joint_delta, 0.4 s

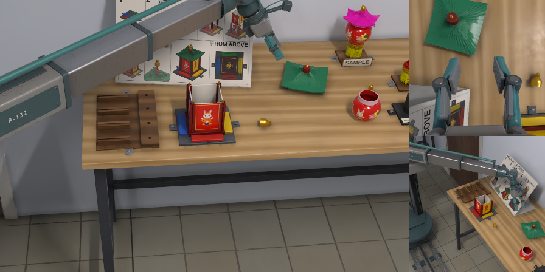R joints -38 90 230 230 -23 -66 -135, 896 565 161, 54 -2 -84, -4 -100 0, 46. Torso joints 662. Base. Camera 458 -1062 1284, 11 74 -66, 99 -11 3

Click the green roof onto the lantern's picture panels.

R498456538538362621598500 B500500500
